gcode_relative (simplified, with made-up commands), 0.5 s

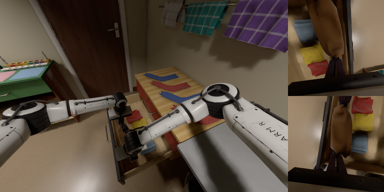R 330 80 603, 13 17 -98, 39 -92 -11, 5. L 519 160 603, 7 14 -99, -39 92 11, 5. Base. Head 0 42. Camera 154 0 1197, 74 0 -67, 0 -100 0

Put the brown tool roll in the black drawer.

T1 G91 G1 X2.0 Y2.0 Z-35.0 A0.8 B0.4 C0.0 S4.3
T2 G91 G1 X2.5 Y2.1 Z-34.9 A0.9 B0.1 C-0.2 S0.0
